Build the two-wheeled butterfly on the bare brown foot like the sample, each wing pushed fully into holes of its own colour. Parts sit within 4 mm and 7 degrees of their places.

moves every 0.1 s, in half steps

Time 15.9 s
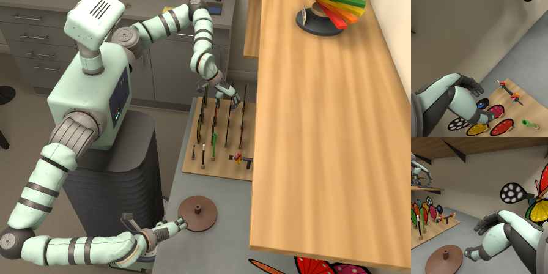C549 R483743374513572568597478505034t513514605i520560606m505561605e382717344 L524724485500600500401500513035t513486604i520439605m505437604e495669562

Rt502523494i499487496m500486495 L456568497i500496501
Rt500503500i501500500m500499500 L470568498
Rt500506499i500499500m500498500 L484566500
Rt499494502i500506501m500506502 L493566504
R500496503502498499500i500503501 L497564503
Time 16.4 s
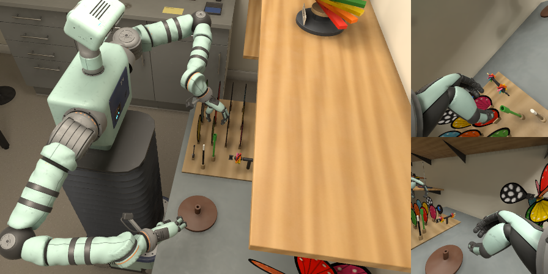C549 R483743374513572568597478505019t513524603i520556605m505555604e382717344 L517744484500600500401500513039t513487604i520435605m505435605e498681560

Ri500503501 L497562503
R498498501499500498500 L498552501
L498540504
L498520504
hold
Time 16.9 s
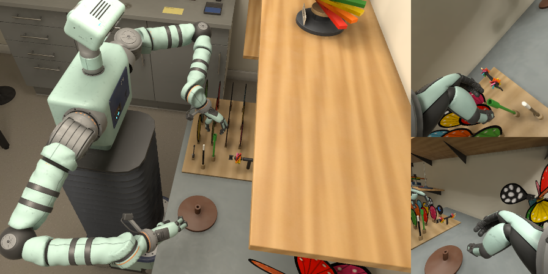C549 R483743374513572568597477505026t513520604i520559606m505558605e382718344 L517757484499600500401499513040t513487604i520435605m505435605e498690559

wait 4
L500498503
hold
hold
L497516503t500497500i500503500m500502500
L497538503t500495500i500505500m500505500
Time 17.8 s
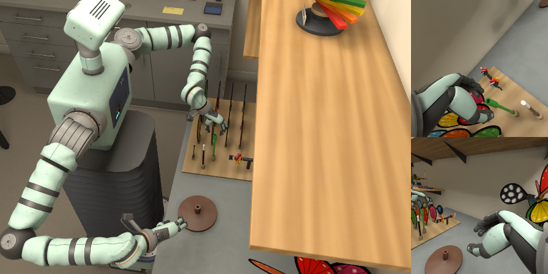C549 R483743374513572568597477505026t513520604i520559606m505558605e382718344 L517760484500600500401500513037t513486604i520436606m505436605e498692559

L500556503t500495500i500505500
L500566503t500495500i500505500m500505500
L497562503t500496500i500505500m500505500
L497552503t500496500i500506500m500505500e497532490
R497496503 L498536501t500496500i500506500m500505500
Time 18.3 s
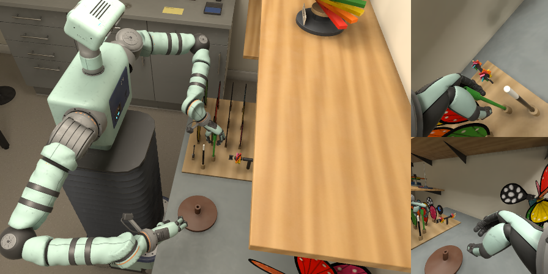C549 R483743374513572568597477505026t513520604i520559606m505558605e382718344 L517776484499600500401499513023t513479604i520445606m505444605e497703557

L498520501t500496500i500506500m500505500
L500508503t500496500i500506500m500505500
Lt500496500i500506500m500505500
Lt500496500i500506500m500505500
Lt500495500i500506500m500505500
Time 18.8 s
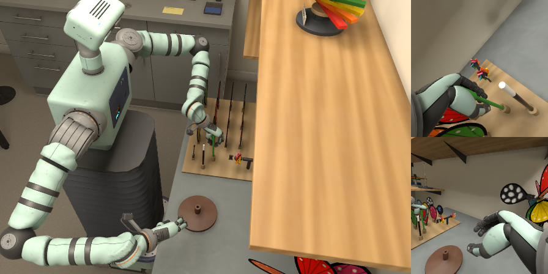C549 R483743374513572568597477505026t513520604i520559606m505558605e382718344 L517779484500600500401500513009t513474605i520453606m505451605e497705556

Lt500495500i500506499m500505500
Lt500495500m500505500
L497498503t500499500i500503499
Lt500495498i499504499m500501499
Lt501495498
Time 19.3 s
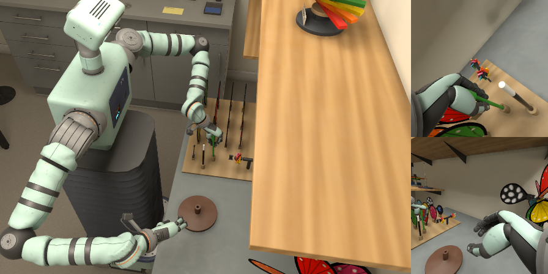C549 R483743374513572568597477505026t513520604i520559606m505558605e382718344 L517778484500600500401500513002t512471604i521455606m505456605e497705557

Lt501494498i498506498m500501499
L498494501
L498482501
L498466501
L499452498
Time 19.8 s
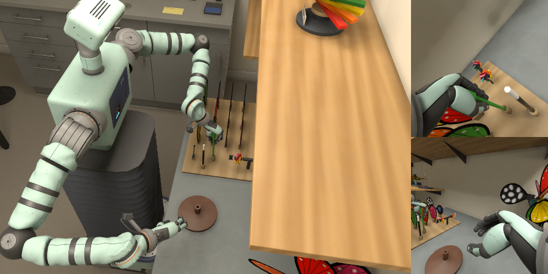C549 R483743374513572568597477505026t513520604i520559606m505558605e382718344 L517774484500600500401500513001t512470604i520456606m505457604e497703557

L498444488
L493452457
L487466421e531492421
L485474403500504500500e529496403
L484478399502510499500t503495499i499506498e522500407
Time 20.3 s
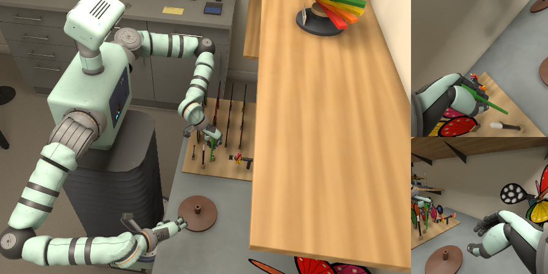C549 R483743374513572568597477505026t513520604i520559606m505558605e382718344 L515764466500600501401500515001t512470604i520456606m505457604e503699543

L480480403500522500500e514500419
L476482411500532500500
L476484424497536500500
L477486434497536500500
L478490438497536500500
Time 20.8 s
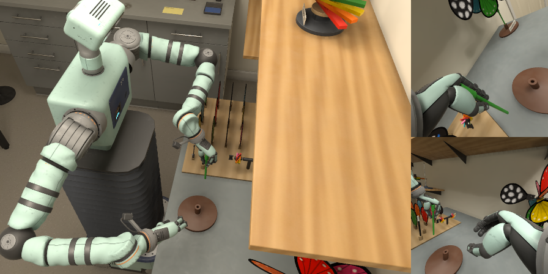C549 R483743374513572568597477505026t513520604i520559606m505558605e382718344 L508760443500600501410499544000t512470604i521457606m505457604e505699525

L478490438497538500500
L478492435500538500500
L478496432500534500500
L478502432497526500500
L481510436497518500500
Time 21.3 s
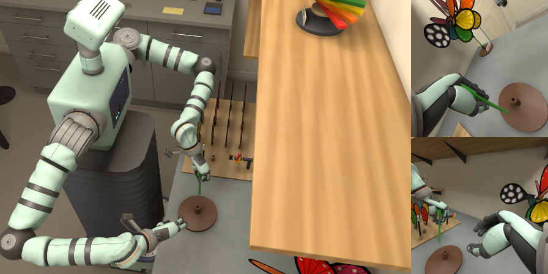C549 R483743374513572568597477505026t513520604i520559606m505558605e382718344 L503760426500600501426499567000t512470604i521457606m505457604e503700513

L485516447498510501500e488510450
L489514465
L494508484499500498500
L497500497499500498500
hold
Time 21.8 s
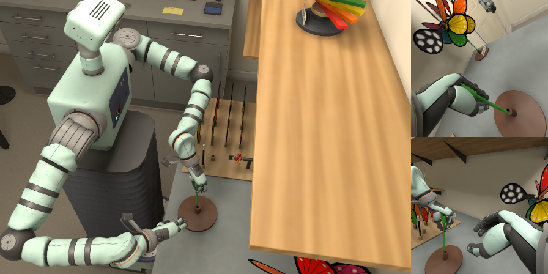C549 R483743374513572568597477505026t513520604i520559606m505558605e382718344 L501763417500600501429499571000t512470604i521457606m505457604e501702505

hold
hold
hold
L501500502494500499500
L504502502490500500500
hold
